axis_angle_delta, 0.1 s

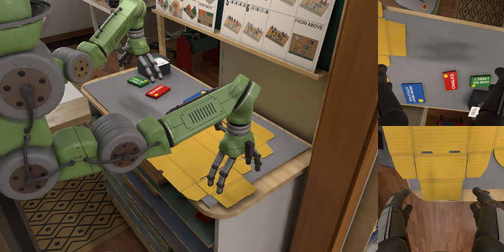R 517 -158 78, 0 0 -100, 97 22 0, 126, tips 18 -71 147, 18 71 147, -18 71 147, -18 -71 147. L 429 412 156, 0 0 -100, -34 94 0, 126, tips 18 101 127, 18 -102 129, -18 -102 129, -18 102 129. Base. Camera 131 -751 718, 32 76 -56, 91 -41 -2

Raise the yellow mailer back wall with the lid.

right position: 0.0 0.1 -1.8; rotation: 0.22 -0.97 -0.12 0.1; gripper: 11.8; thumb: 0.0 0.4 0.0; index: 0.0 -0.5 0.0; middle: 0.0 -0.5 0.0; ring: 0.0 0.5 0.0
left position: 0.0 0.0 0.0; rotation: 1.00 -0.03 0.03 0.1; thumb: 0.0 0.0 0.0; index: 0.0 0.0 0.0; middle: 0.0 0.0 0.0; ring: 0.0 0.0 0.0
base: 0.0 0.0 0.0
